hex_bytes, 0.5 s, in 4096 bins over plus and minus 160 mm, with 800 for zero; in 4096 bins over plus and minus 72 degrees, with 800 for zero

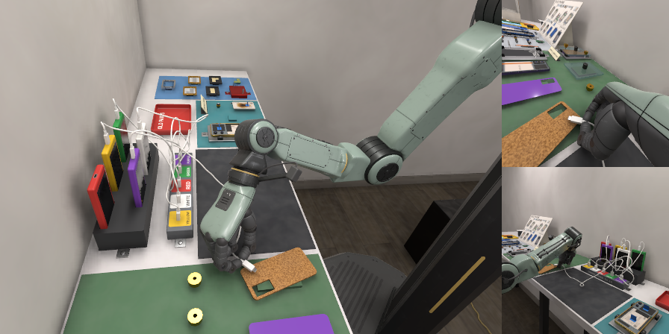R 22 521 346, 24 94 -23, -69 0 -73, 0, tips 22 45 129, 25 63 131, 8 53 82, -14 48 73. Base. Camera 532, 5 61 79, 100 -9 0

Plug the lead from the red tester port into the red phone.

8048017F2800800800FFF80080080080080080080180F7BC8008187C4800800800
